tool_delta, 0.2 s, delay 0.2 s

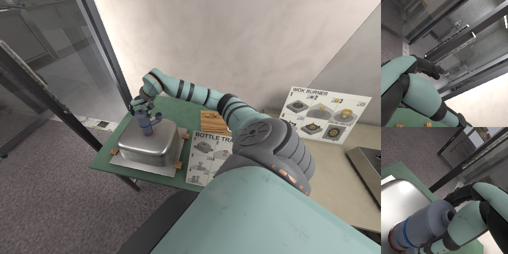R -213 433 419, 0 100 0, -98 0 19, 69, tips 13 -2 105, 18 80 105, 4 80 105. L -436 277 136, 32 -10 94, 90 -27 -33, 81, tips 13 10 103, 18 -89 104, 3 -89 105. Base. Head -46 49. Camera 709, 3 78 63, 100 -4 0

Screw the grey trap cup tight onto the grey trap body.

R499500500500499400501t500500500i500500500m500500500 L500500501 B500500500 E500500
